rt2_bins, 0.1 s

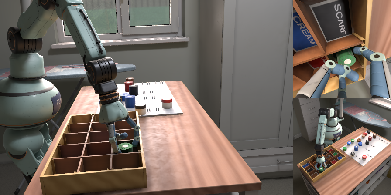R 406 -505 53, 18 -18 -97, 69 -67 26, 58, tips 0 28 102, 36 21 147, -36 21 146. Base. Camera 441 -1333 475, 6 95 -30, 100 -8 -4

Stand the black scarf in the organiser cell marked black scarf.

0 128 128 131 128 128 128 150 128 128 128 128 128 128 128 128 128 128 128 128
